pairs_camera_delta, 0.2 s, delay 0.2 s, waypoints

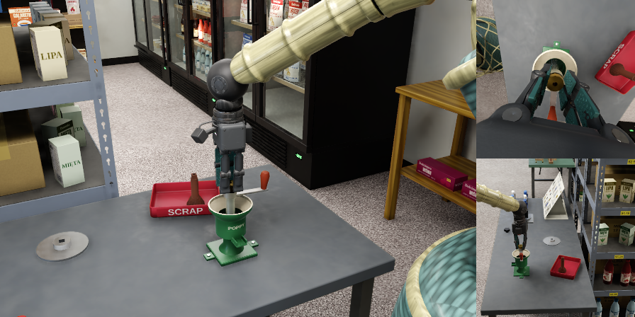R -20 51 1057, 0 91 41, -28 -40 87, 26. Camera 664, -1 -91 -41

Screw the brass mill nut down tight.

position x=+0 y=-1 z=+0 rotation rx=-0.1 ry=-2.1 rz=-0.9 grip=+14
